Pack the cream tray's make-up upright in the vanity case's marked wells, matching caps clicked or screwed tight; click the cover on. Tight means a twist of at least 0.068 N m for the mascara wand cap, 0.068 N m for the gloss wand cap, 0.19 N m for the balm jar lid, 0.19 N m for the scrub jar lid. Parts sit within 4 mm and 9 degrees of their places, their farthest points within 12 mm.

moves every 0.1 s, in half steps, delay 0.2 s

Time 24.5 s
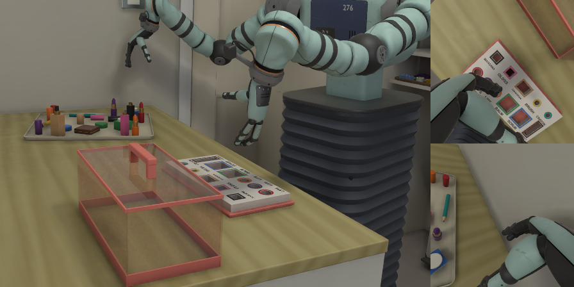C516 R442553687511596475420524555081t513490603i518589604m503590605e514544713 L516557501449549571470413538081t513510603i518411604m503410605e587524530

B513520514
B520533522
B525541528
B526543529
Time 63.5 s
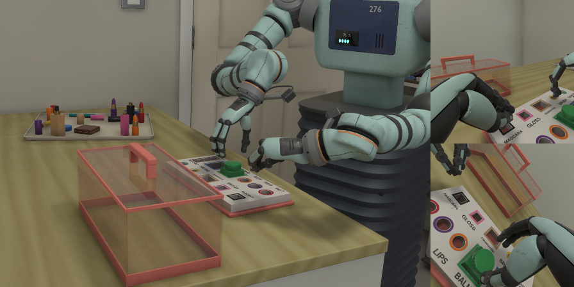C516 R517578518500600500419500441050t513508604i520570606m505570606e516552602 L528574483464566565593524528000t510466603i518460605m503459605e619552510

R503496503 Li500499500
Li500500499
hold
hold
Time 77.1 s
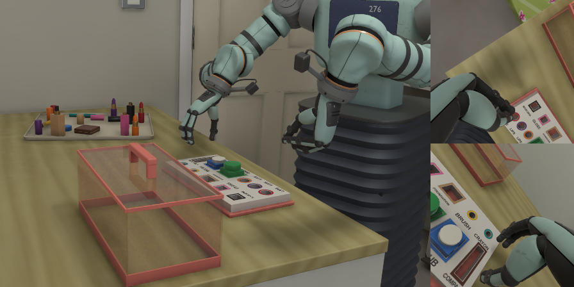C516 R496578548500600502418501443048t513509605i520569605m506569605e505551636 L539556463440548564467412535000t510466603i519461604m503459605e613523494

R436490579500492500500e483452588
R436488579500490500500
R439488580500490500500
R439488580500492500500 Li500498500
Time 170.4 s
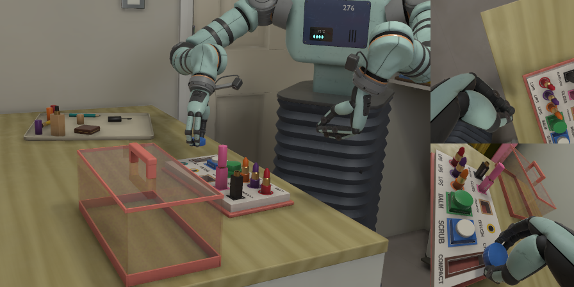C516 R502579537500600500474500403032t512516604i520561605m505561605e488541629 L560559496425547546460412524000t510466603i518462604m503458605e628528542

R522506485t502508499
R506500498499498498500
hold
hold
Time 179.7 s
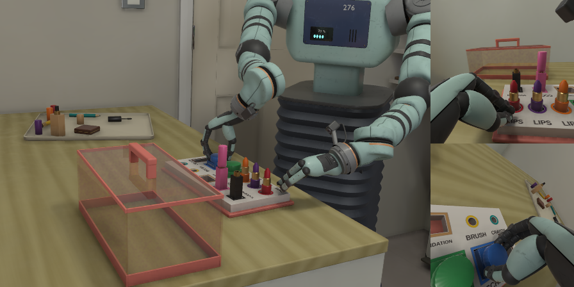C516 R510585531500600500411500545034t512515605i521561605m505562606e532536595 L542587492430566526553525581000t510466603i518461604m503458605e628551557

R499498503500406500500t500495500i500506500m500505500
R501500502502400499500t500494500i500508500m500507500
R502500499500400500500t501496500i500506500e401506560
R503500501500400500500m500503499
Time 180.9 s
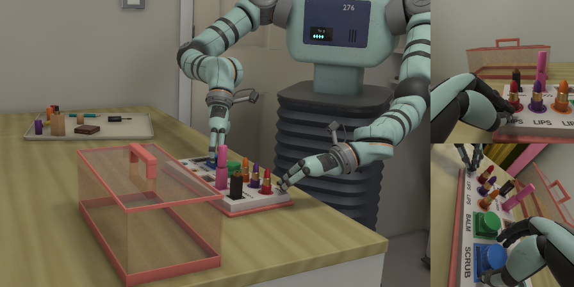C516 R510585531500600500486500401048t513509605i520569606m505570605e490540624 L542587492430566526553525581000t510466603i518461604m503458605e628551557

hold
Li500499500
R500500500
hold
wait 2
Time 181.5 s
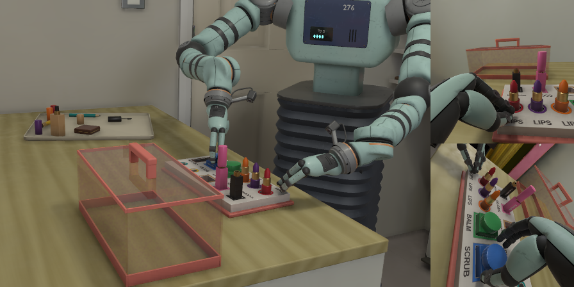C516 R510585530500600500486500401048t513509605i520569606m505570605e490540624 L542587492430566526553525581000t510466603i518462604m503458605e628551557

R500498500500502500500t500506500i500495500m501495500
R500498500500504500500e499494496
R502498499500504500500i500495500m500495500
R502498499500512500500t500504500i500494500m500495500
R502498499500544500500t500499500i500494500m500495500
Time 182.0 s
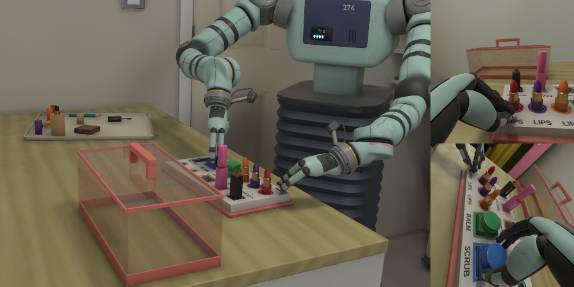C516 R510585531500600500484500401040t513513605i520565606m506566605e490539624 L542587492430566526553525581000t510466603i518462604m503458605e628550557

R500498500500578500500i500494500m500495500
R500498500501594502500i500499500m500495500
R500498500501598502500t500501500i500498500m500501500
R503498501501598502500t501512499i499494499m500497499
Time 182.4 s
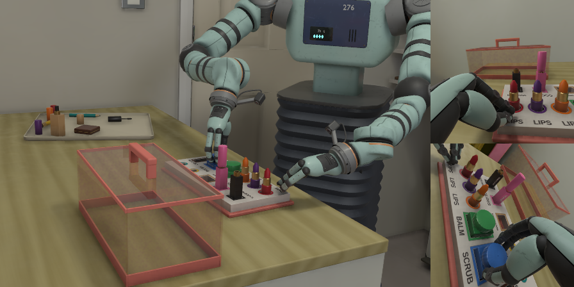C516 R510585530501600500446501416035t512512605i520559606m505560605e498544619 L542587492430566526553525581000t510466603i518462604m503458605e628550557

R503498501501598502500t502522495i498489497m499492497
R501498502501598502500t503528492i498486495m499487495
R501498502501598502500i498486496e590476435 Li501498500
R501498502501598502500t503527492i498485495m500486495
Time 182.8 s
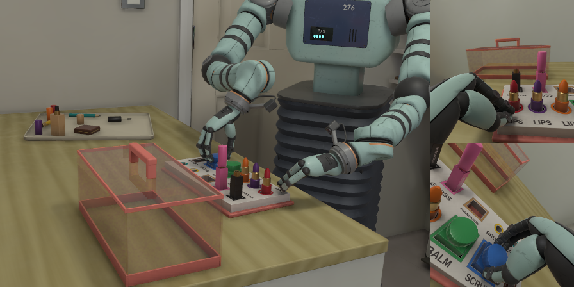C516 R510585530501600500403501475031t512515604i520558605m505560605e517547608 L542587492430566526553525581000t510466603i518462604m503458605e628550557

R503498503501592504500i498485496
R506498504501556504500
R504498505501518502500
hold
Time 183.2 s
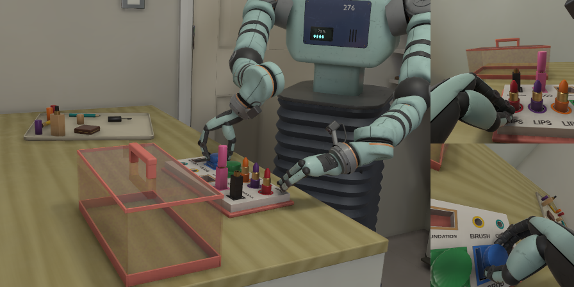C516 R510586531500600500409500542030t512516604i520558605m505559605e532536595 L542587492430566526553525581000t510466603i519462604m503458605e628551557

hold
hold
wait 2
R501496504
hold
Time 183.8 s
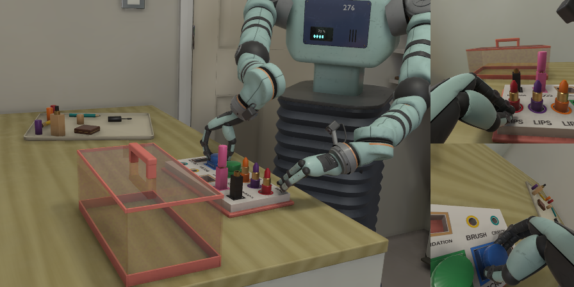C516 R510586531500600500410500544030t512516604i520558605m505559605e532536595 L542587492430566526553525581000t510466603i519462604m503458605e628551557

hold
R503498503500502500500t502521495i498488497m499489497 Li500498500
R503498503500504500500t501507499i499496499m500496499
Rt500499500i500501500m500501500
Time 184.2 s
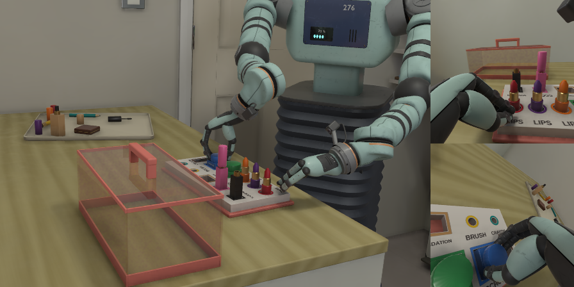C516 R510585531500600500411500545030t512516604i520558605m505559605e532536595 L542587492430566526553525581000t510466603i519462604m503458605e628551557

R501498502500492500500t500499500i500501500
R500498500499456498500t499499500i500501500m500502500
R498498501499420498500t499498500i500502500m500502500e437566559
R499498503500404500500t499495500i500507500m500506500
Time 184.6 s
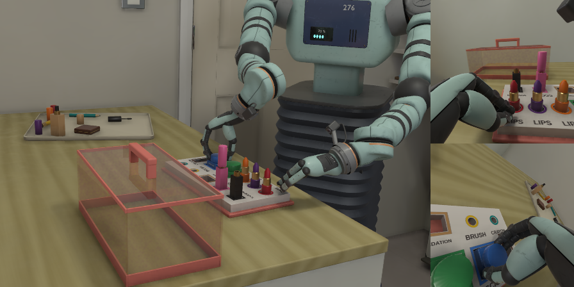C516 R510585531500600500408500539035t513514605i520560606m505561605e530540598 L542587492430566526553525581000t510466603i518462604m503458605e628551557

R501500502500400500500t500494500i500509500m500508500
R502500499500400500500t501497500m500506500e400502558
R502498499502400499500
R500498500502400499500
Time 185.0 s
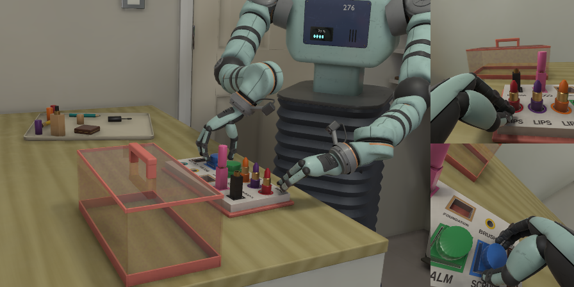C516 R510585531500600499405500469046t512509605i521568606m505568605e510548612 L542587492430566526553525581000t510466603i518462604m503458605e628551557

R500498500499400498500
R500496500499400498500
R499496498499408498500
R497494497499442498500t500501500
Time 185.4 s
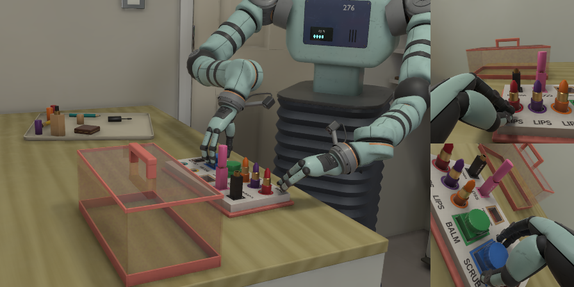C516 R511586531499600501453500412049t513509605i520570606m505570605e493542622 L542587492430566526553525581000t510466603i518462604m503458605e628551557

hold
hold
hold
hold
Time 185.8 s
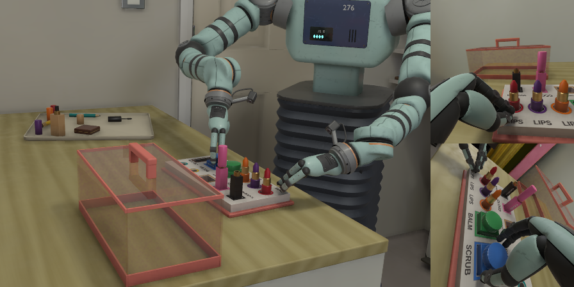C516 R510585531500600500486500401048t513509605i520570606m505570605e490539624 L542587492430566526553525581000t510466603i518462604m503458605e628551557

hold
R501498497
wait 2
R500498500
hold
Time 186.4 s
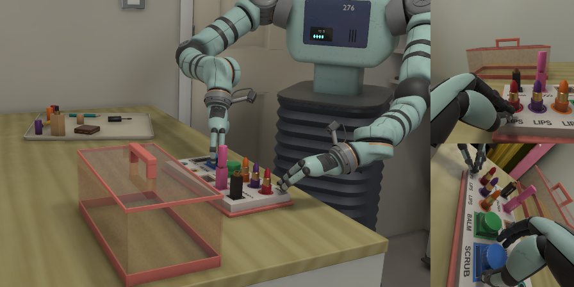C516 R510585530500600500486500401048t513509605i520570606m505570605e490539624 L542587492430566526553525581000t510466603i518461604m503458605e628551557

Rt500503500i500498500m500497500
R500498500500502500500t500505500i500496500m500495500
R500498500500504500500m500495500
R502498499500506500500t500504500i500495500m500495500
R502498499500512500500t500499500i500494500m500495500
R501498502500546500500i500494500m500495500
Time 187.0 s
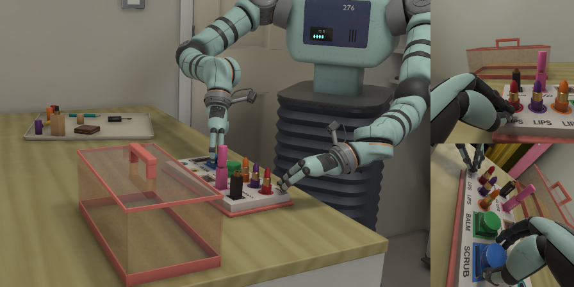C516 R510585530500600500483500401039t513513605i520566606m505564605e490540624 L542587492430566526553525581000t510466603i518461604m503458605e628551557

R501498502500584500500i500493500m500495500e540522471
R502500499500602500500i500493500m500495500
R500498500501606502500i499493500m500500499
R501498502501606502500t501511498i499495498m500496498
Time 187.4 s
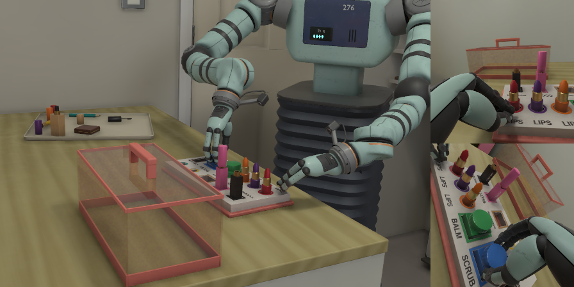C516 R510585530501600500435501424035t513512605i521558606m505559606e498544619 L542587492430566526553525581000t510466603i518461604m503458605e628550557

R503498501501606502500t502522496i498491497m500491497 Li500499500
R503498501501606502500t503529492i498487495m499487495e600488431
R503498503501598502500t503527493
R504498505501560504500t503527493i498485495m499485495
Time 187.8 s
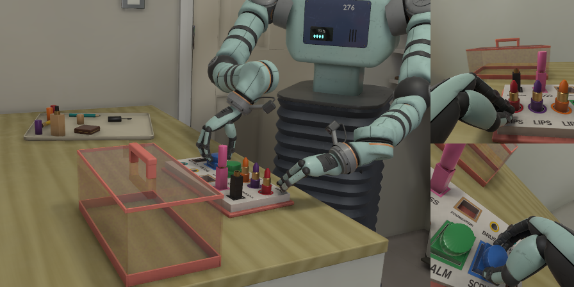C516 R510585530501600499400501494031t512515604i520557605m505559605e519546606 L542587492430566526553525581000t510466603i518462604m503458605e628551557

hold
hold
hold
R502500499500530500500
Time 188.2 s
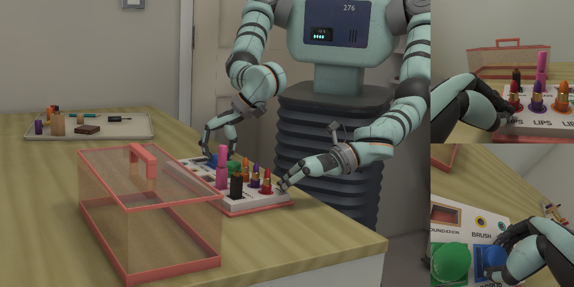C516 R510585531500600500402500520030t513515604i521556605m505558605e526543601 L542587492430566526553525581000t510466603i518462604m503459604e628551557

R503500501500554500500
R505498502502538499500
hold
R503498503499504498500
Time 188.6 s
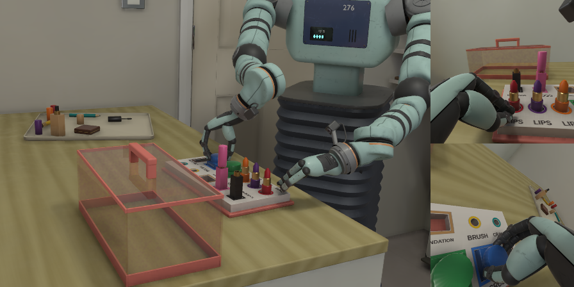C516 R510585531499600500410499543030t512515604i521556605m505558605e531535595 L542587492430566526553525581000t510466603i518462604m503458604e628551557

hold
R503498501500500500500
hold
hold
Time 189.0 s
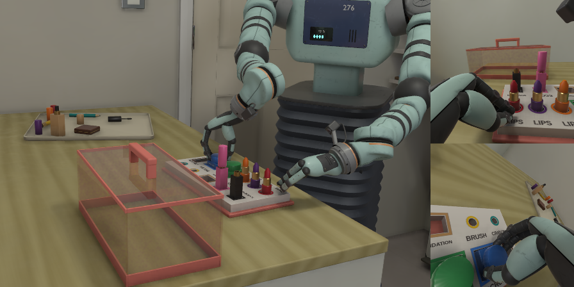C516 R510586531500600500411500545030t512515604i521556605m505558605e532535595 L542587492430566526553525581000t510466603i518462604m503459604e628551557

R503498501499502498500t502521495i498489497m500489496
R503498501499504498500t500507499i499496499m500496499
R503498501500502500500t500499500i500501500m500501500
R503498501500490500500t500499500i500501500
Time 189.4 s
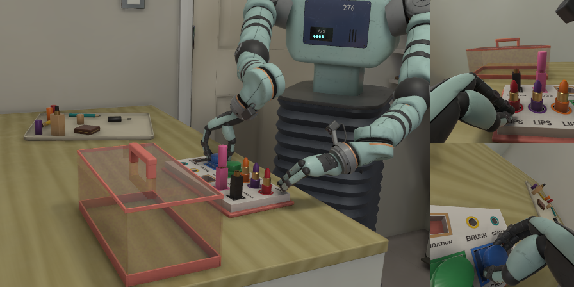C516 R510586531500600500411500546031t512515604i521556605m505559606e532534594 L542587492430566526553525581000t510466603i518462604m503458604e628551557

R500498500499456498500t501498500i500501500m500501500 Li501498500
R498498501499420498500t501498500i500501500m500501500e436568562
R501498502500404500500t500495500i500506500m500506500
R503500501500400500500t500493500i499511500m500509500
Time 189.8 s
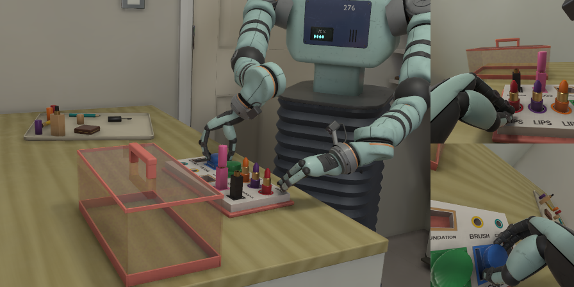C516 R510585530500600500401500515035t512512605i521559606m505561606e525543601 L543587492430566526553525581000t510466603i518462604m503458605e628551557

R501500502500400500500t500497500i499509500e401504560
R501500502500400500500m500503500
R500500500501400497500t500502500
R499498498501400497500
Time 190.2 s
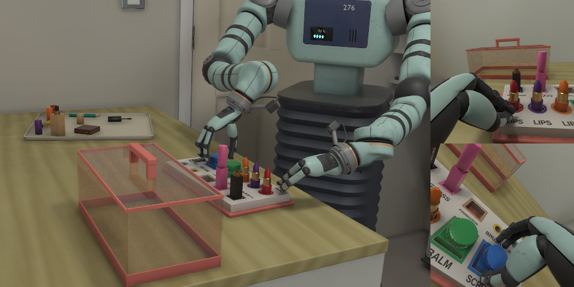C516 R510586531499600500418499443049t512508605i520569606m505570606e505546615 L542587492430566526553525581000t510466603i519462604m503458605e628550557

R500496500499400498500
R500496500499408498500 Li500498500
R497496499499442498500
hold
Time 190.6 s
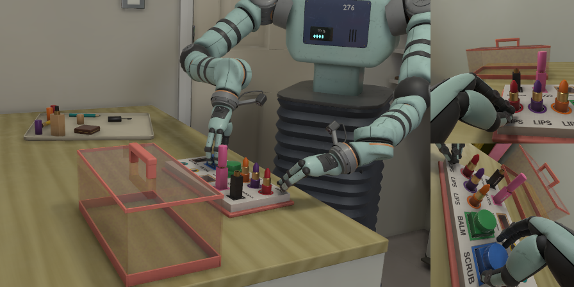C516 R511586531499600500478500403048t512509605i520569606m505569606e491540623 L542587492430566526553525581000t510466603i519462604m503458605e628550557

hold
hold
R502496499500502500500t500503500i500498500m501497500
R502498499500504500500t500505500i500496500m501494500
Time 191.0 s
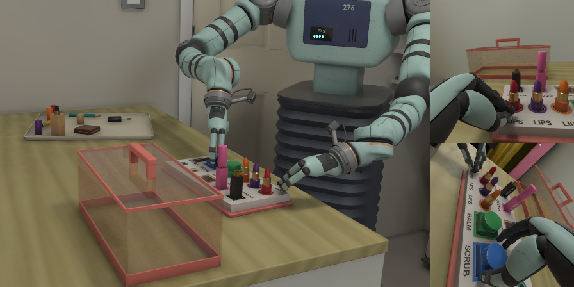C516 R510586530500600500486500401047t512509605i520569606m505569606e490539624 L542587492430566526553525581000t510466603i518462604m503458605e628550557

R502498499500500500500i500495500
R500498500t500504500i500495500m500494500e497492497
Rt500499500i500494500m500499500
R500498500500504500500t500499500i500494500
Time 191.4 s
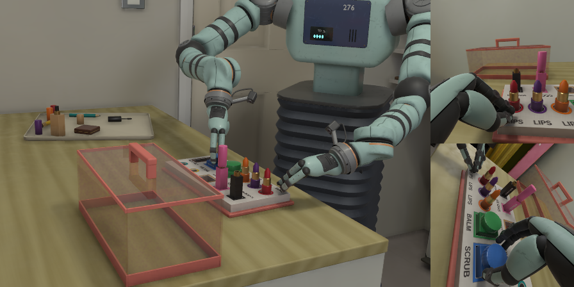C516 R510585530500600500486500401038t513513605i520565606m506563606e490538624 L542587492430566526553525581000t510466603i518462604m503458605e628550557

R500498500500506500500i500493500
R502498499500512500500i500493500
R503500501500544500500t500505499i499497499m500497499
R501500502500578500500t501515498i499495498m499492498
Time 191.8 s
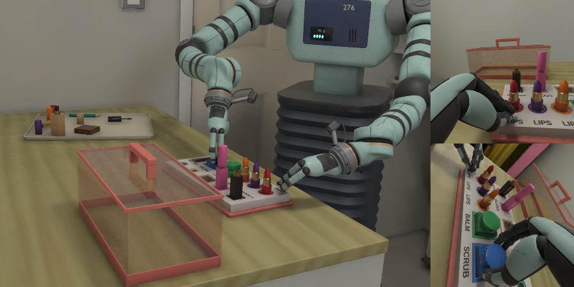C516 R510585530500600500480500402037t512511605i520558606m506564606e490539623 L542587492430566526553525581000t510466603i518462604m503458604e628550557

R500498500500594500500t502522496i498491497m499489497
R500496500501592502500t504524494i498487496m499490496
R500496500501558502500t506526493i498486496m500489496
hold
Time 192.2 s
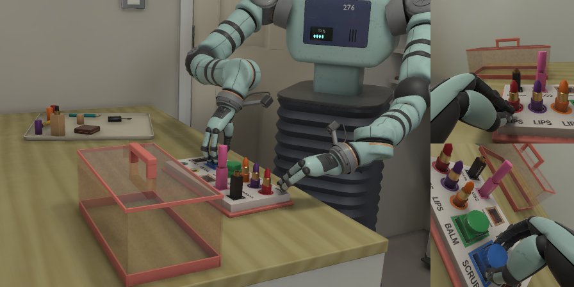C516 R510586530501600500426501433031t509515604i520558605m505560605e501545617 L542587492430566526553525581000t510466603i518462604m503458605e628550557

Rt508525493
Rt509525493
hold
hold
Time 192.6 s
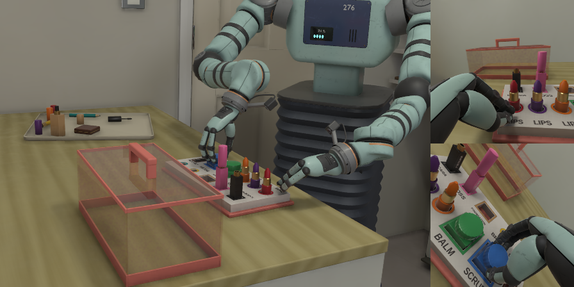C516 R510586530501600500421500439030t509516604i521557605m506560605e503545615 L542587492430566526553525581000t510466603i518462604m503459604e628550557

R498496501
hold
Rt510525493i497486496
hold
hold
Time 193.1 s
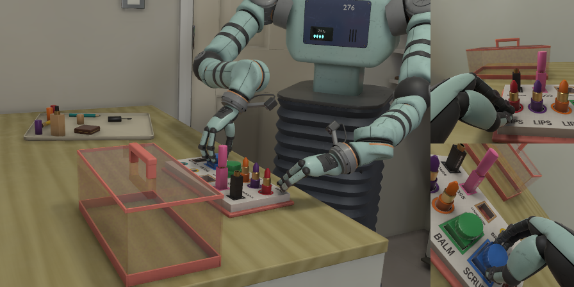C516 R510586530500600500421500439030t510516604i521557605m506560605e503545616 L542587492430566526553525581000t510466603i518461604m503458605e628550557

R499496503501524502500
R501496502501544502500
R500496500500532500500
hold
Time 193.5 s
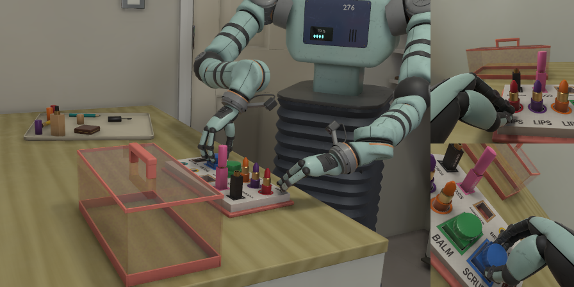C516 R510585531500600500414500448031t511515604i521557605m506560605e507547613 L542587492430566526553525581000t510466603i518461604m503458604e628550557

Rt513526493
hold
R499496503501506502500 Li500499500
R499496503501526502500t514526492e519496484
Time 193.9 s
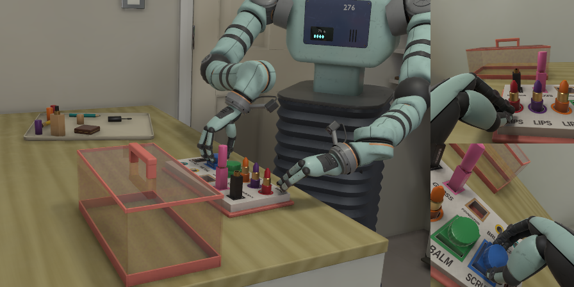C516 R510585530500600500410500456030t508516604i521557605m506560605e508547613 L542587492430566526553525581000t510466603i518461604m503459604e628550557

R499498503500542500500
R499498503500532500500
Rt517526492i496486495m498488495
Rt519526492
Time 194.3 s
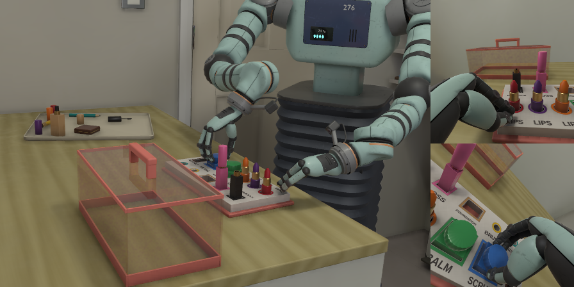C516 R510586530500600500404500473030t506516604i522556605m506560605e513547609 L542587492430566526553525581000t510466603i518462604m503459604e628550557

hold
R497496503500508500500
R497496503500528500500
R497496503500544500500
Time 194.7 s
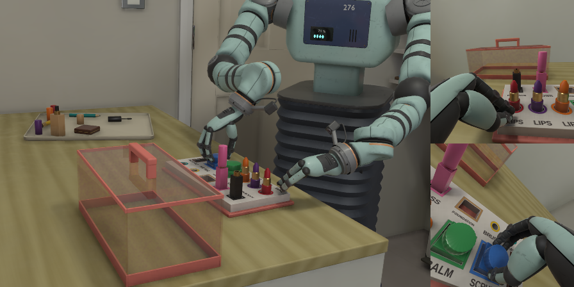C516 R510586530500600500403500475029t506516604i522556605m506560605e514547609 L542587492430566526553525581000t510466603i518462604m503459604e628551557

R499496503501532502500
R499496503501516502500
hold
hold
